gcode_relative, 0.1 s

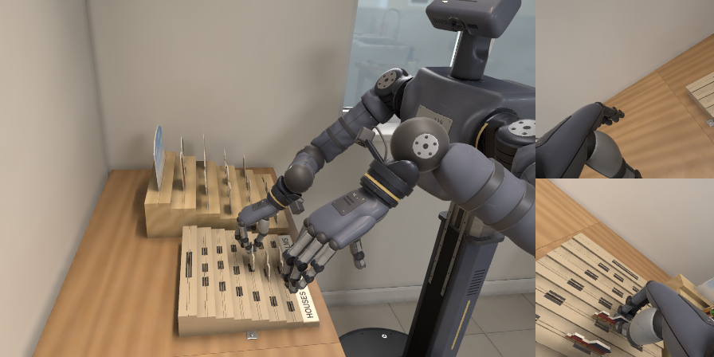R 546 -54 911, 5 1 -100, 98 -20 4, 0, tips 15 38 124, 24 50 125, 6 52 125, -10 43 56, -22 42 51. L 556 352 1163, 0 0 -100, -100 0 0, 96, tips 15 12 123, 21 -106 124, 4 -106 125, -13 -107 122, -28 -104 102. Base. Camera 807 781 1549, -30 -84 -45, -95 31 6

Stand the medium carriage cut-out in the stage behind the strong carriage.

T1 G91 G1 X-0.3 Y-0.2 Z-2.4
